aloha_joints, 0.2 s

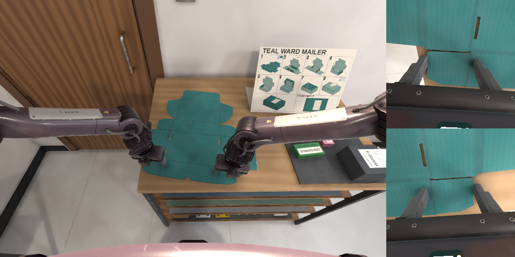R joints 86 33 -122 104 -53 -17 -15, 423 -132 15, 11 2 -99, -14 -99 -4, 77. L joints 84 37 -118 96 -53 -12 -41, 466 161 16, 10 -6 -99, -15 -99 4, 78. Torso joints 844. Base. Head 0 53. Camera 132 2 687, 60 0 -80, 0 -100 0
[1.463, 0.648, -2.060, 1.680, -0.921, -0.204, -0.723, 0.71, 1.492, 0.579, -2.132, 1.811, -0.924, -0.298, -0.258, 0.70, 0.844, 0.000, 0.000, 0.000, -0.001, 0.919]

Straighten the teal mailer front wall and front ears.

[1.449, 0.662, -2.064, 1.792, -0.928, -0.278, -0.585, 0.69, 1.497, 0.634, -2.160, 1.876, -0.883, -0.322, -0.326, 0.69, 0.845, 0.000, 0.000, 0.000, -0.003, 0.918]
